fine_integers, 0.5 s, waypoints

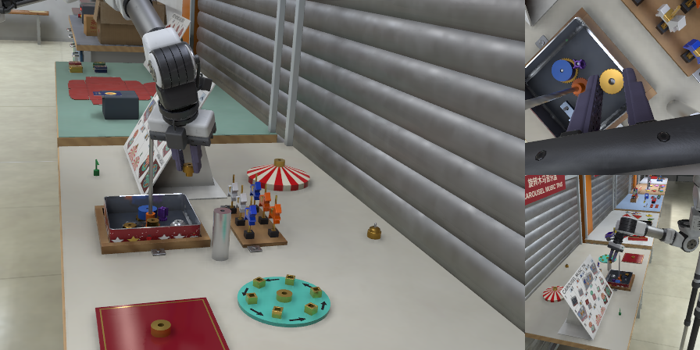R 709 -94 146, 22 39 -89, 88 -48 1, 22. Base. Camera 496 -1214 509, 29 90 -31, 96 -28 7
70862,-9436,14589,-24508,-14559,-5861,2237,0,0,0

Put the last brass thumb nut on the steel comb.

60979,-8505,9776,-19445,-19790,-4662,46,23,3,0
